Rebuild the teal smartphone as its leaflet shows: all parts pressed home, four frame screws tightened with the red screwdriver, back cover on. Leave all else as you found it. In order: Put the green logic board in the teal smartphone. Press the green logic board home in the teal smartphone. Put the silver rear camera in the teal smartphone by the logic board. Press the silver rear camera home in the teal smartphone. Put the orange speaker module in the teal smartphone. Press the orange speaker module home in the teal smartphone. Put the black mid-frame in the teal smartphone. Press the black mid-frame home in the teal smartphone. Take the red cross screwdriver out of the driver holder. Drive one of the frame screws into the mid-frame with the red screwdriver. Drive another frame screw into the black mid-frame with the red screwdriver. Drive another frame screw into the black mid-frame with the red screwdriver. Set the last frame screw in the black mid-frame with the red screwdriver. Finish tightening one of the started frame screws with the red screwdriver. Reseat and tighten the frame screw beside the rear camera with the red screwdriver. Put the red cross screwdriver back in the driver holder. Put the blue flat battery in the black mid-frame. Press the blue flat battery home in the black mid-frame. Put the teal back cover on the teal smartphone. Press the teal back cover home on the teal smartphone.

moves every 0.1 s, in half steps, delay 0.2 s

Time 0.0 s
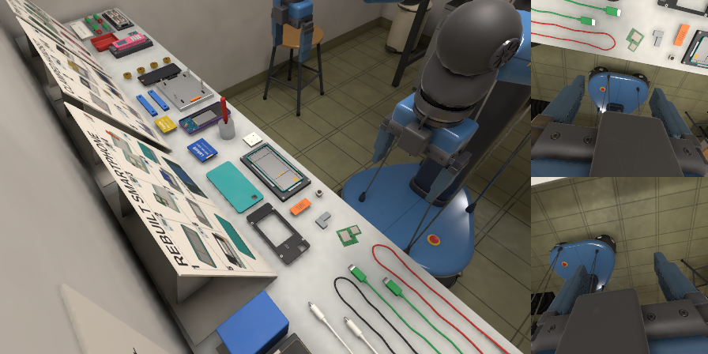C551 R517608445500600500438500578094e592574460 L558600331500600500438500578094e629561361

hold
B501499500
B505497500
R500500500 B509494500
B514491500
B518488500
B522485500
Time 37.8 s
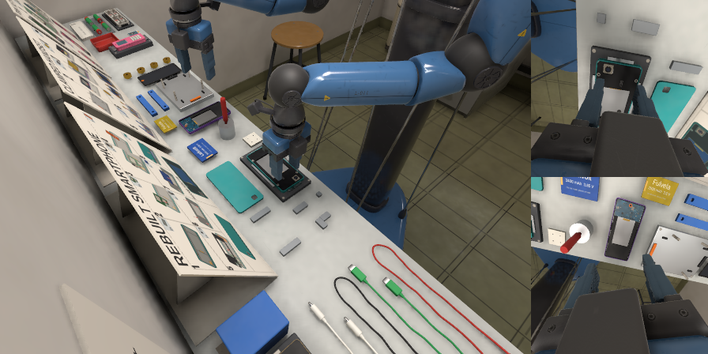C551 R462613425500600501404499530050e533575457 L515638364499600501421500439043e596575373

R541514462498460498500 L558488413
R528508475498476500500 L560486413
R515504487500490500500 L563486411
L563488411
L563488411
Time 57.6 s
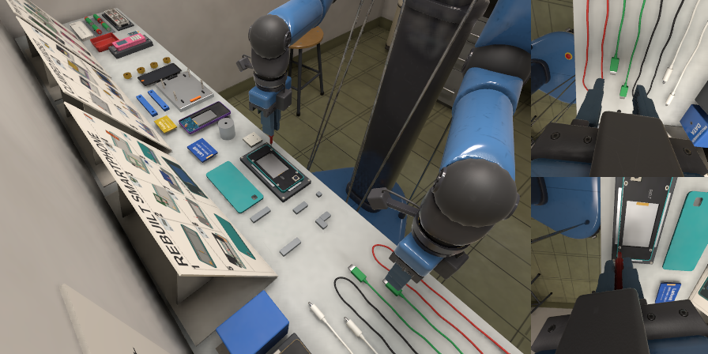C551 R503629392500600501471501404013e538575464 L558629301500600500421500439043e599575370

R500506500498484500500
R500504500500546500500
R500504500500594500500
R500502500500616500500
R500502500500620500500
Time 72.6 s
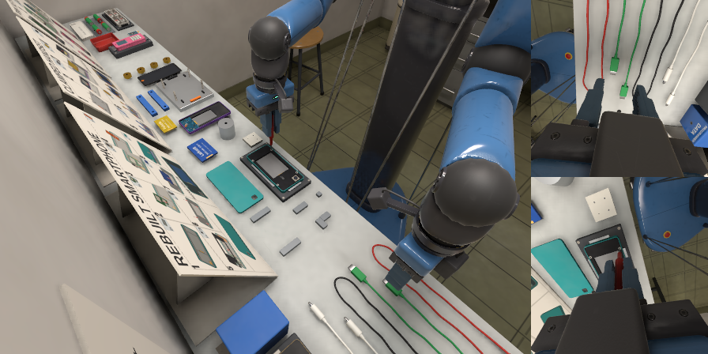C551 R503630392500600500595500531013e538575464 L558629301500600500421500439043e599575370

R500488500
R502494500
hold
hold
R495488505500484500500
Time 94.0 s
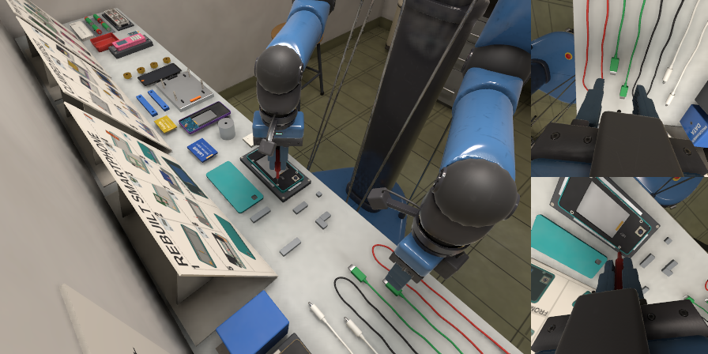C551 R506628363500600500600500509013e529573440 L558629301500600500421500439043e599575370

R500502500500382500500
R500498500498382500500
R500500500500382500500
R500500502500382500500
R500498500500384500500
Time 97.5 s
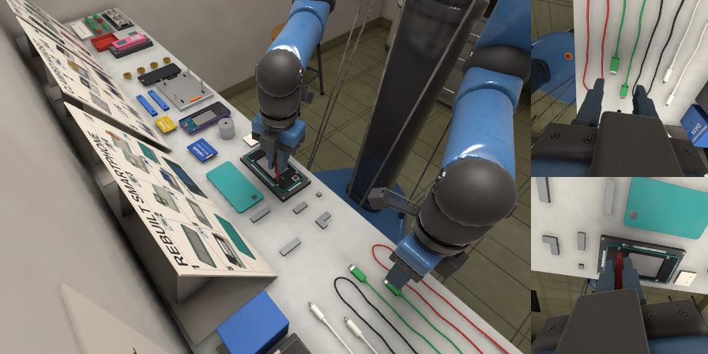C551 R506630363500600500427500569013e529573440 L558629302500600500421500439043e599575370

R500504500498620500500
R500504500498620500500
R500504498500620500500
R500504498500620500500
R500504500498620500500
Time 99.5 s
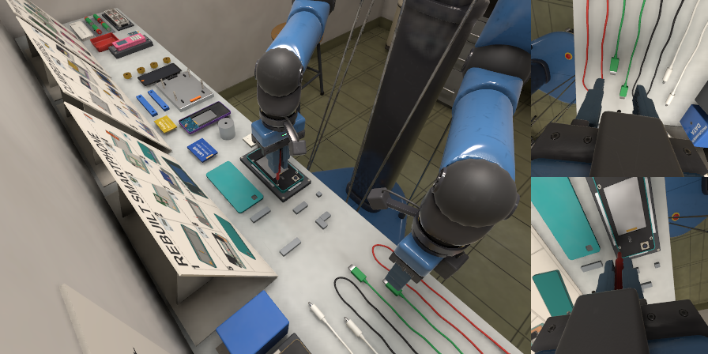C551 R506629363500600500573500569013e529573440 L558629301500600500421500439043e599575370

R500500500500382500500
R500498500500384500500
R500498500500382500500
R500500500500382500500
R502500500500382500500
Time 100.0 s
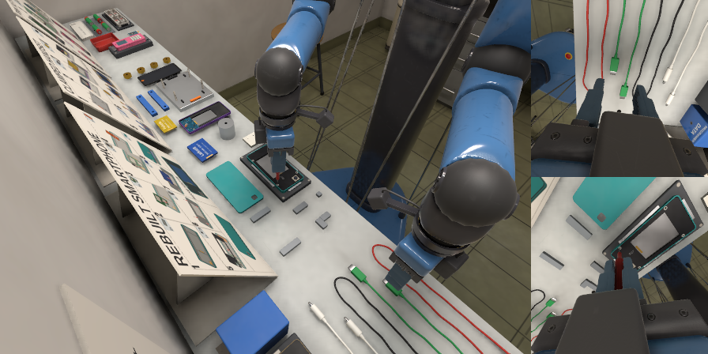C551 R506629363500600500459500591013e529573440 L558629301500600500421500439043e599575370

R500500500500382500500
R500500502500382500500
R500498502500384500500
R500498500500384500500
R500500500500382500500
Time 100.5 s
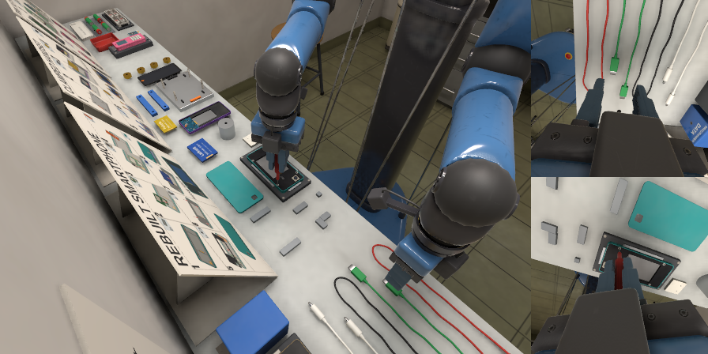C551 R506629363501600500400501503013e529573440 L558629301500600500421500439043e599575370

R500500500500382500500
R500500500500382502500
R500498500500382502500
R500498500500384500500
R500500500500382500500
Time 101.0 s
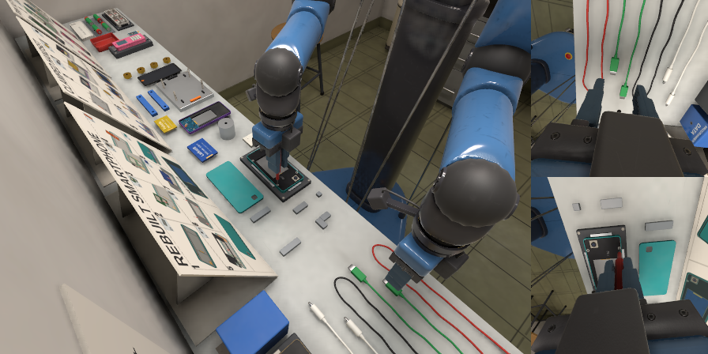C551 R506629363500600500454500411013e529573440 L558629301500600500421500439043e599575370

R500500500500390500500
R500504500500432500500
R500508500500486500500
R500506500500546500500
R500504500500594500500
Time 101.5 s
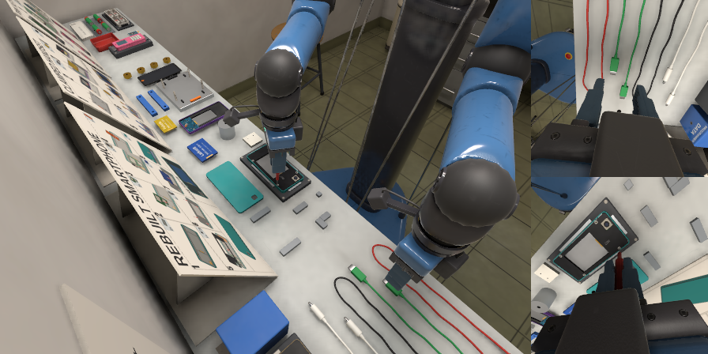C551 R506630363500600500514500401013e529573439 L558629301500600500421500439043e599575370

R500504502500614500500
R500504502500620500500
R502504502500620500500
R502504502500620500500
R502504502500620500500
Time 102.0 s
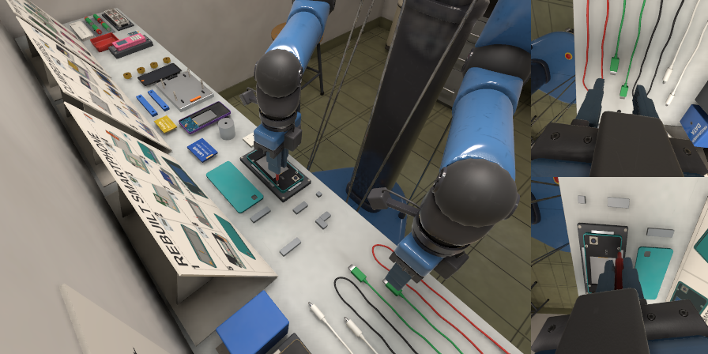C551 R506630363500600500417500444013e529573440 L558629301500600500421500439043e599575370

R500504500500620498500
R500504500500620498500
R500504500500620500500
R502504500500620500500
R502504500498620500500
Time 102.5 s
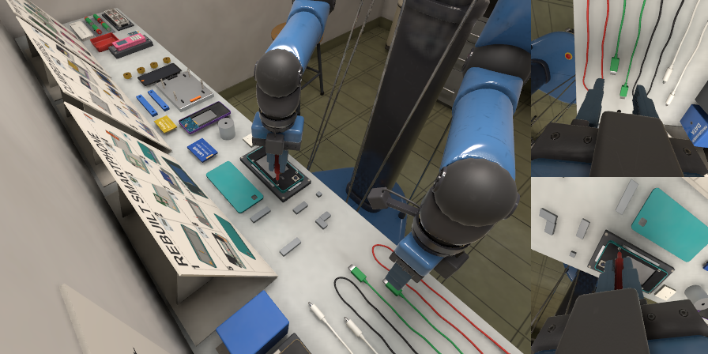C551 R506630363500600500409500541013e529573440 L558629302500600500421500439043e599575370

R500504500498620500500
R500504500500618500500
R500504500500618500500
R500504500498620500500
R500504500498620500500
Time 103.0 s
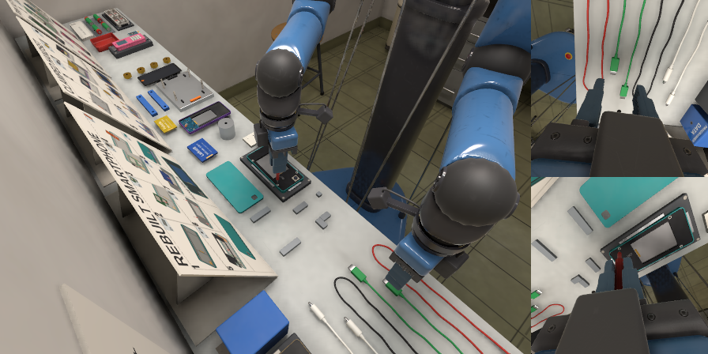C551 R507630363500600500508500600013e529573440 L558629302500600500421500439043e599575370

R500504498498620500500
R500504498500620500500
R500504498500620500500
R500504500498620500500
R500502500498612500500
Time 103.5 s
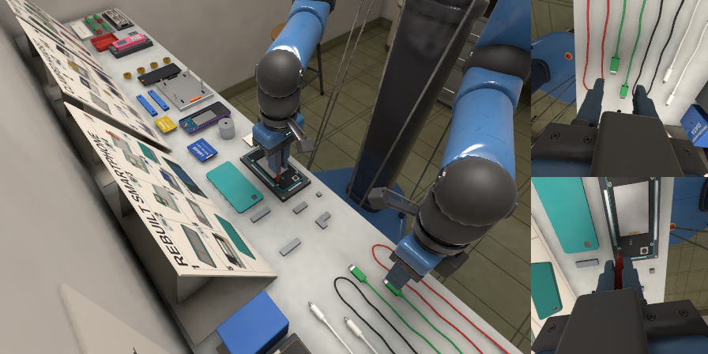C551 R507630363500600501593500536013e529573439 L558629302500600500421500439043e599575370

R500494500500570500500
R500486500500526500500
hold
R500496500
hold
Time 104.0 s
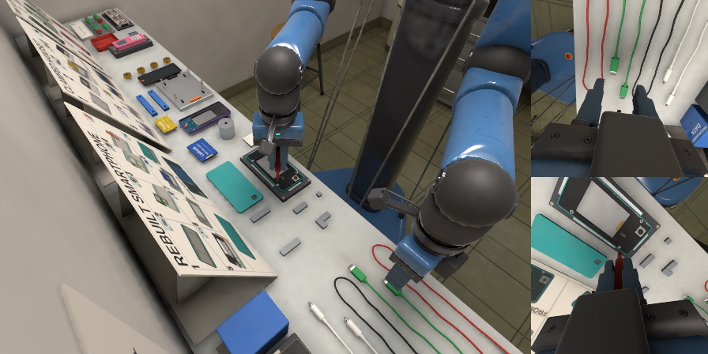C551 R506628363500600500600500494013e529573440 L558629301500600500421500439043e599575370

hold
R500504500500450500500
R500508500500400500500
R500506500500384500500
R502502500500384500500
R502500500500384500500
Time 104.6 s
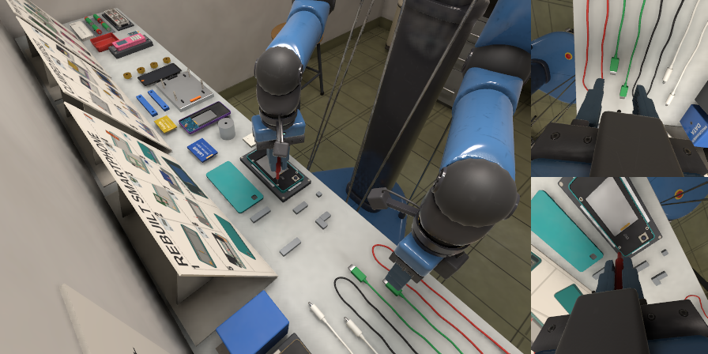C551 R506629363500600500586500551013e529573440 L558629301500600500421500439043e599575370

R500500500500384500500
R500498500500384500500
R500500500500392500500
R500504500500432500500
R500508500500484500500
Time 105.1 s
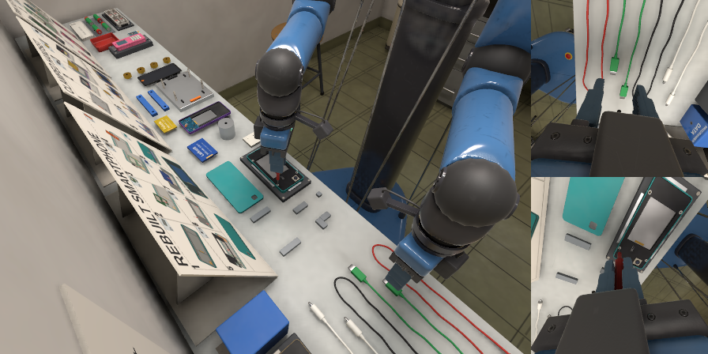C551 R507629363500600500496500600013e529573440 L558629301500600500421500439043e599575370

R500504500500546500500
R500504500500594500500
R500504500500616500500
R500504500500620500500
R500504500498618500500
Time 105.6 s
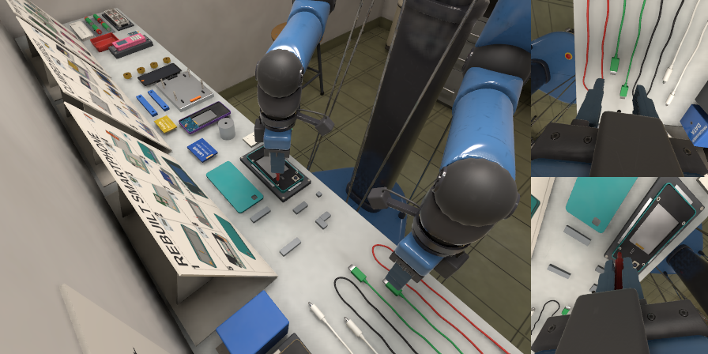C551 R507630363500600500532500595013e529573439 L558629302500600500421500439043e599575370

R500502500498612500500
R500494500500570500500
R500486500500526500500
R500488500
hold
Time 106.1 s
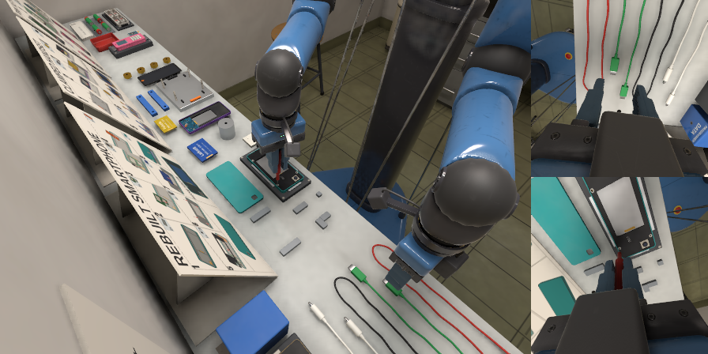C551 R506629363500600500593500538013e529573439 L558629302500600500421500439043e599575370

hold
R500504500500450500500
R500508500500400500500
R500506500500384500500
R502502500500384500500
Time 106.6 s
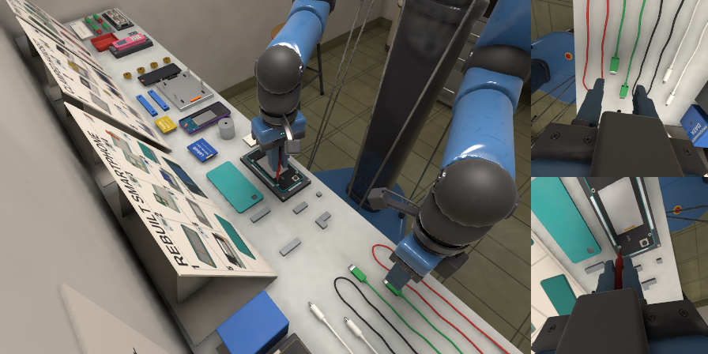C551 R506629363500600500580500560013e529573440 L558629301500600500421500439043e599575370

R502500500500384500500
R500500500500382500500
R500498502500382500500
R500498502500382500500
R500500500500384500500
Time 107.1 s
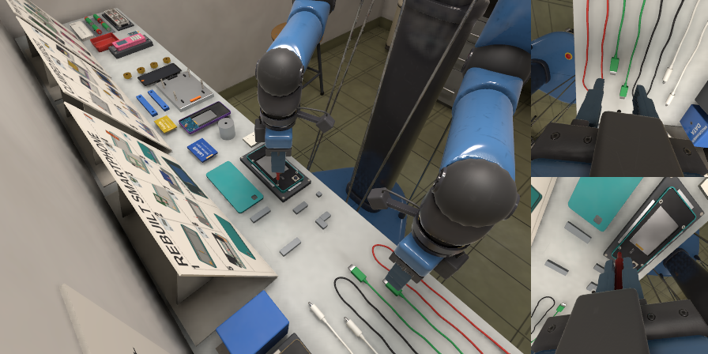C551 R507629363500600500481500598013e529573440 L558629301500600500421500439043e599575370

R500500500500384500500
R500500500500382500500
R500500500502382500500
R500498500502382500500
R500498500500382500500
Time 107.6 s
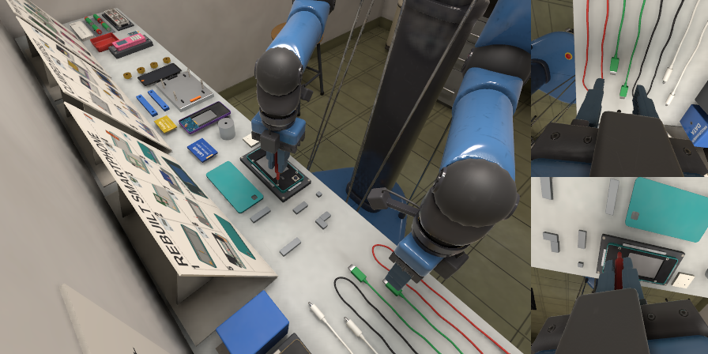C551 R507630363500600500403500526013e529573440 L558629301500600500421500439043e599575370

R500500500500382500500
R500500500500382500500
R500498500500384500500
R500498500500384500500
R500500500500382500500
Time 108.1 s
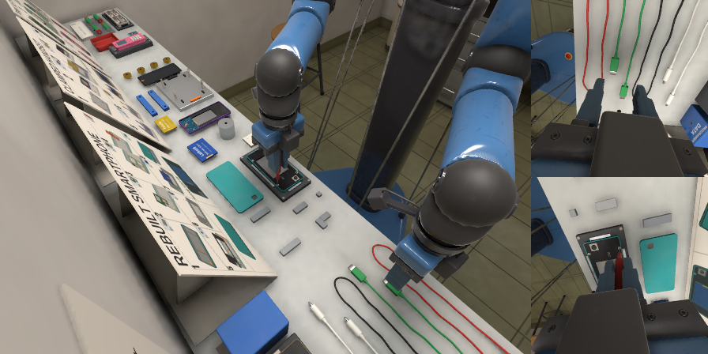C551 R506629363500600500443500418013e529573439 L558629301500600500421500439043e599575370

R500500500500382500500
R500500500500382500500
R500500500500390500500
R500504500500432500500
R500506500500484500500
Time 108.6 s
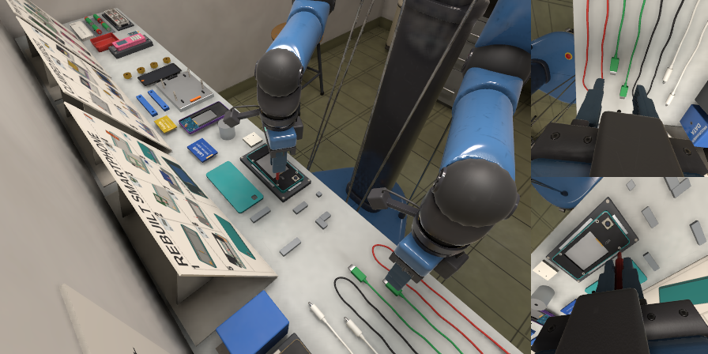C551 R506629363500600501539501408013e529573439 L558629301500600500421500439043e599575370

R500504502500546500500
R500504502498594500500
R500504502500614500500
R500504500500620500500
R500504500500620500500
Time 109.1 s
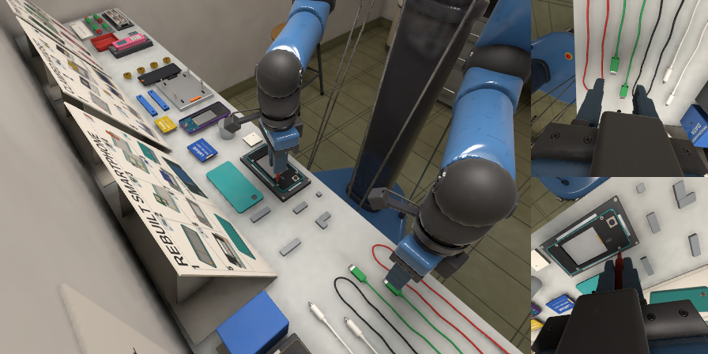C551 R506630363500600500502500400013e529573440 L558629302500600500421500439043e599575370

R502504502500618500500
R502504502500620498500
R500504502500620498500
R500504500500620500500
R502504500500620500500
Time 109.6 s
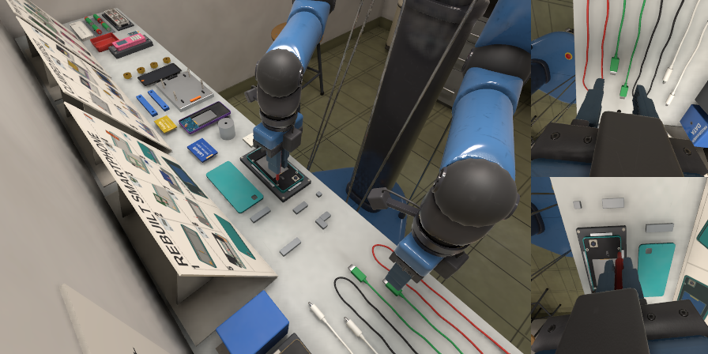C551 R506630363500600500416500445013e529573440 L558629302500600500421500439043e599575370

R500504500500620500500
R500504500500620498500
R500504500500620498500
R502504500498618500500
R502504500498618500500
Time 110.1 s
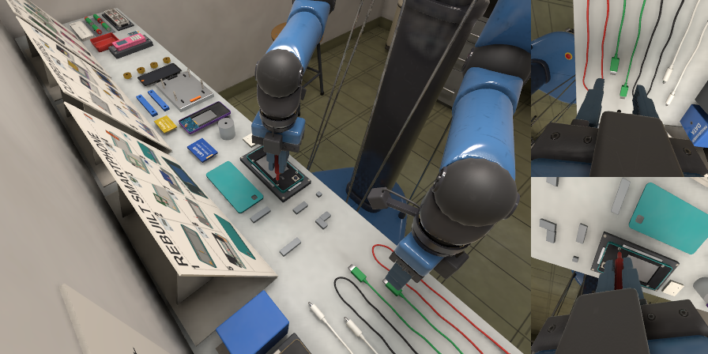C551 R506630363500600500414500552013e529573439 L558629302500600500421500439043e599575370

R500504500500618500500
R500504500500620500500
R500504500500620500500 L500500500
R500504500498620500500
R500504500498620500500
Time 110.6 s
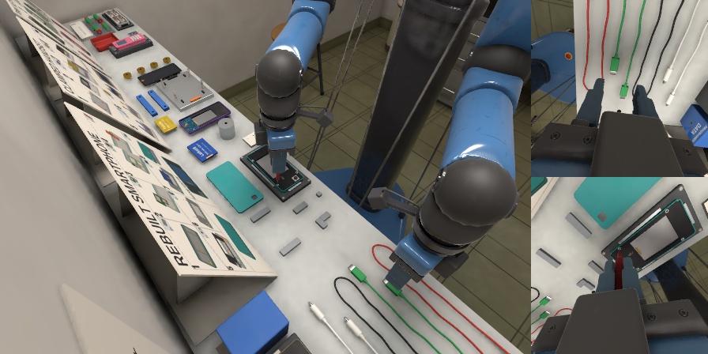C551 R507630363500600500509500600013e529573440 L558629302500600500421500439043e599575370

R500504500498620500500
R500504500500620500500
R500504498500618500500
R500502498500610500500
R500494500498570500500
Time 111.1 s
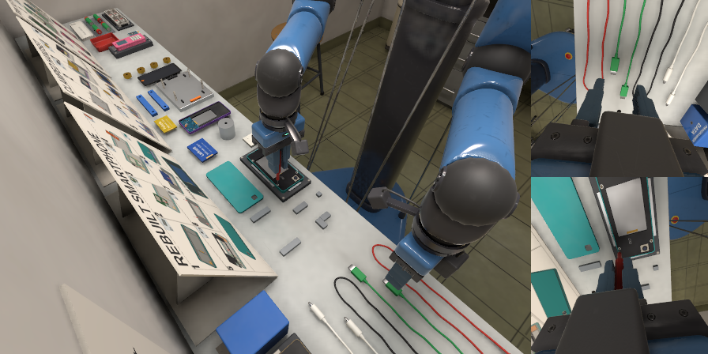C551 R507630363500600500594500535013e529573439 L558629302500600500421500439043e599575370

R500486500498526500500
R500488500
hold
hold
hold
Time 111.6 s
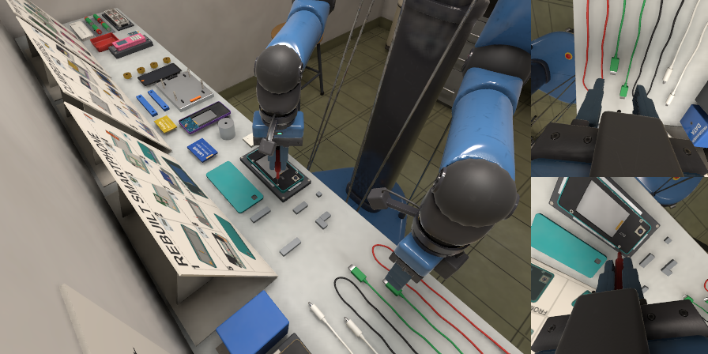C551 R507628363500600500600500494013e529573440 L558629302500600500421500439043e599575370

R500504500500450500500
R500508500500400500500
R500506500500384500500
R500502500500384500500
R500500500500384500500
